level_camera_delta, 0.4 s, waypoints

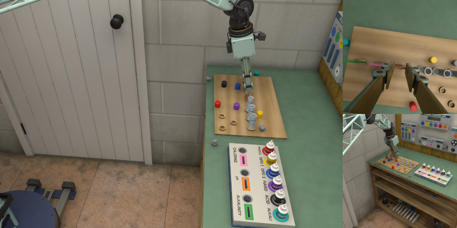R 318 737 1075, 25 97 -3, -11 0 -99, 34. Camera 821, 0 64 77, 100 0 0

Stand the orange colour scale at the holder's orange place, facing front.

R499490500500499500496
